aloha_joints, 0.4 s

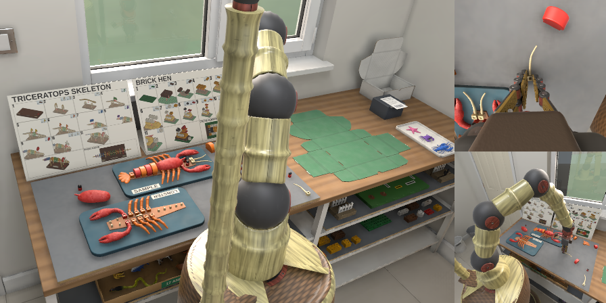R joints 42 24 37 89 0 29 57, 441 -370 36, 0 0 -100, -99 16 0, 12. Torso joints 208. Base. Camera -407 604 1000, 56 -61 -56, -69 -72 9
[0.733, 0.423, 0.644, 1.557, -0.001, 0.513, 1.001, 0.09, 0.208, 0.000, 0.000, 0.000]

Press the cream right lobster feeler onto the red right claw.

[0.727, 0.358, 0.622, 1.591, -0.001, 0.566, 0.989, 0.00, 0.208, 0.000, 0.000, 0.000]
